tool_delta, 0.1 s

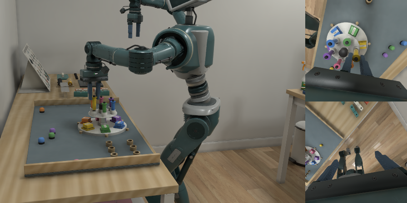R -99 168 1989, 0 100 0, 31 0 95, 110. L -238 392 1441, 0 100 0, -87 0 -48, 22. Base. Camera 557, 1 27 96, 100 -4 0

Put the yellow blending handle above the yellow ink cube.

L500501505500500500492 B500500500
